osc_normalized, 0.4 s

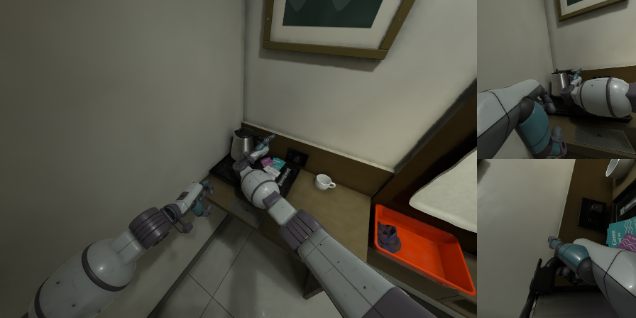R 1000 -93 934, 94 8 32, 13 -98 -15, 0, tips 84 117 98, 31 49 89, 8 51 84. L 555 127 909, 33 -47 -82, -93 0 -37, 20, tips 24 -30 133, 25 -87 135, 9 -54 93. Base. Head 2 42. Camera 188 3 1471, 74 3 -67, 4 -100 0

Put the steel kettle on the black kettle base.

[-0.017, -0.006, -0.007, 0.000, 0.000, 0.000, 1.00, 0.000, 0.000, 0.000, 0.011, 0.209, 0.105, -0.005, 0.243, 0.158, 0.000, 0.000, 0.000, 0.000, 0.000, 0.000, 0.67, 0.000, 0.000, 0.000, 0.000, 0.000, 0.000, 0.000, 0.000, 0.000, 0.000, 0.000, 0.000, 0.000, 0.000]
